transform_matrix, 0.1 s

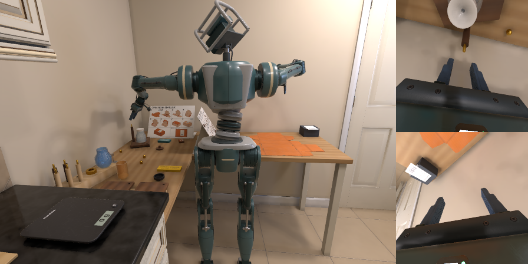R 647 -477 372, 41 -25 -88, 52 85 0, 80. L 457 703 220, 5 54 -84, -99 10 0, 37. Base. Camera -1065 82 536, 96 7 -28, 6 -100 -3
right matrix: -0.749 0.519 0.412 0.647 0.455 0.855 -0.250 -0.477 -0.482 0.000 -0.876 0.372; gripper: 0.080
left matrix: -0.087 -0.995 0.051 0.457 -0.836 0.101 0.540 0.703 -0.542 0.004 -0.840 0.220; gripper: 0.037
base: 0.000 0.000 0.000

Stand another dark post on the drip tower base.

right matrix: -0.749 0.519 0.412 0.646 0.455 0.855 -0.251 -0.477 -0.482 0.000 -0.876 0.372
left matrix: -0.141 -0.988 0.058 0.455 -0.883 0.152 0.445 0.656 -0.449 0.012 -0.894 0.241
